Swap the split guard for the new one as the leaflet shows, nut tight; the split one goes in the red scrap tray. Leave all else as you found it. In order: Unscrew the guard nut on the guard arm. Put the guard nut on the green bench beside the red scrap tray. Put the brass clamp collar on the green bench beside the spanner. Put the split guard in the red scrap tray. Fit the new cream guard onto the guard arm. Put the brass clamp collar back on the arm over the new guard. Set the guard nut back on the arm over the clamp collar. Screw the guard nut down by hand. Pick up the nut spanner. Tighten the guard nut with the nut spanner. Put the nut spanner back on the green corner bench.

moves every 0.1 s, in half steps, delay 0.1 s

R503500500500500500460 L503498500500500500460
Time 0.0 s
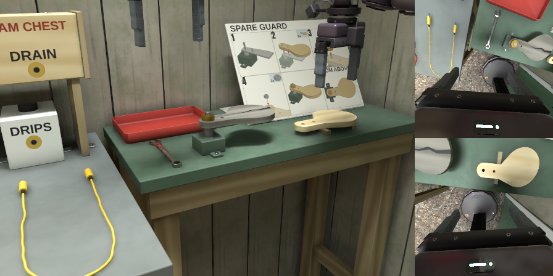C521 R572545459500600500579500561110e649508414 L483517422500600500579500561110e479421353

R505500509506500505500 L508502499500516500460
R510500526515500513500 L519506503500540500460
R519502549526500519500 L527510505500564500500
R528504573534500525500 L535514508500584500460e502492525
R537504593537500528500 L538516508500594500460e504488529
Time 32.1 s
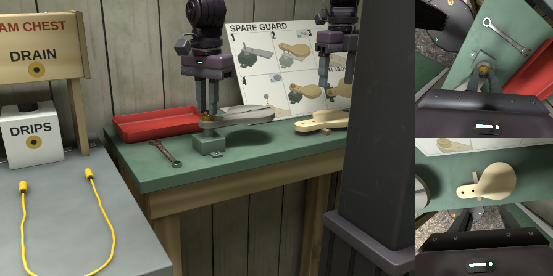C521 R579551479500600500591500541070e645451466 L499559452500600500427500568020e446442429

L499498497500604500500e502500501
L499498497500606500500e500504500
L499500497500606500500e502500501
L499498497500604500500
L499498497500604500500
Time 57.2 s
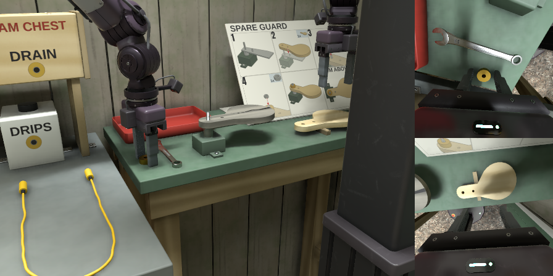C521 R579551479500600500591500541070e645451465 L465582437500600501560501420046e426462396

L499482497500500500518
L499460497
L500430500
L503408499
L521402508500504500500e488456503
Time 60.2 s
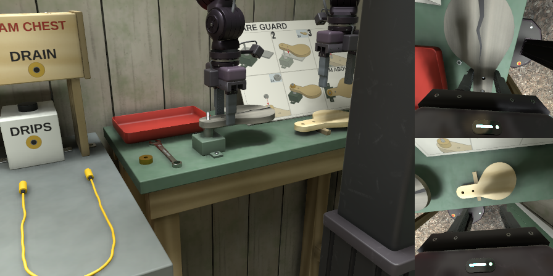C521 R579551479500600500591500541070e645451465 L509566457500600500543500410044e451464425

R494508499500422500500 L499472497
R493510501500406500500 L499466497
R493510501500400500500e484500514 L499458497e491476505
R494510499500398500500 L493456501e489472504
R491512500500398500500 L469468514e481474498
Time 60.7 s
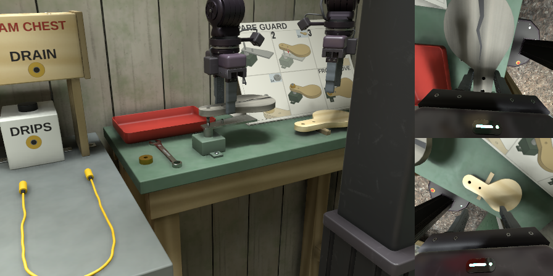C521 R577553480500600499539501592070e643451467 L509558457500600500543500410044e449460425

R491512500500398500500 L444482533
R491510500502398501500 L425494544
R491510500502400501500 L416500548
R494510499500398500500 L414506549
R496510500500398500500e484496514 L416510548
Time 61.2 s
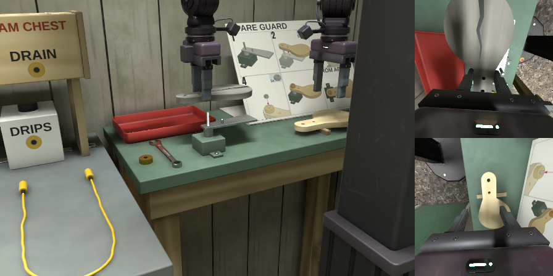C521 R575557480500600499445500584070e640452470 L493554466500600499543499410044e442454423

R494510499502398501500 L419518547
R493510501502398501500 L419524547
R493512501500398500500 L423534545
R491510500500398500500 L427542540
R493510501500400500500e480496515 L445554531
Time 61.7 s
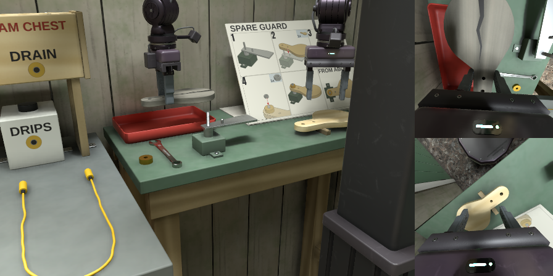C521 R573560481500600499400500501070e636452473 L471561480500600499543499410044e442454422

R493510501500398500500e479494516 L464562518503498499500
R493510501502398501500e480494515 L486560506
R496512500500398500500e480496515 L496550498
R494510499500398500500e480496515 L502536496
R492510498500398500500e478494514 L502524496
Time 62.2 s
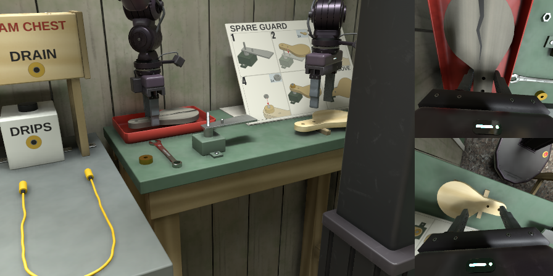C521 R571564482501600500443500418070e632450476 L462577485501600500543500410044e451463426

R490510502499400502500e477494515 L501512498
R493510501500402500500e477492515
R494508499500416500500
R496506500500436500500 L500498496500500500514
R498502499500464500500
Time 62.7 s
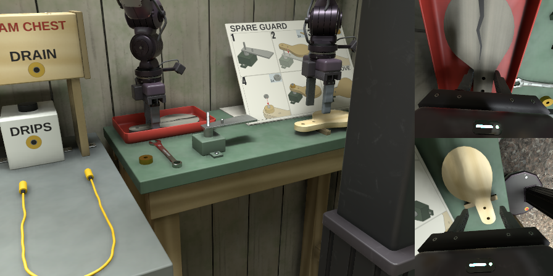C521 R570567483500600500531500405070e626448480 L462580486500600500543500410044e454465426

R499500497500488500500
R499498497
hold
hold
hold
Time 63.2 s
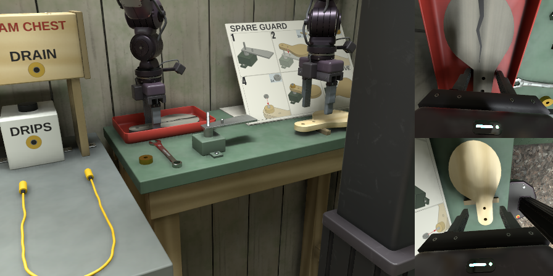C521 R569568483500600500546499411070e625448480 L462580486500600500543500410058e454465426

hold
hold
L500498496
R499502497
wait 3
R500512496 L498484495
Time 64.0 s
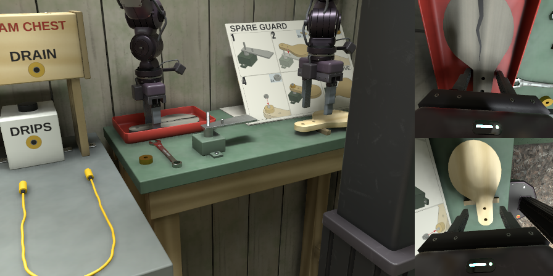C521 R569568483500600500546499411070e625448480 L462580485500600500543500410058e454465426

R500524496 L498466495
R500530496 L499442497
R500532496502500501500 L502426492e464454496
R502528496 L513424464
R502522496500500500460 L525434430
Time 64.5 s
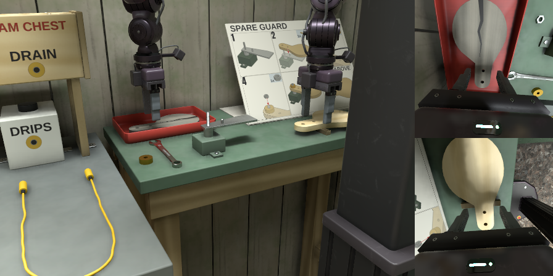C521 R569575483500600500546500411070e623452480 L462569485500600500543500410058e446458424

R500512496500500500460 L535452406
R497502496502500501460 L536470393498500499488
L527482384e456490445
R501498498500500500460 L513488382
R503498499500500500460 L492494385
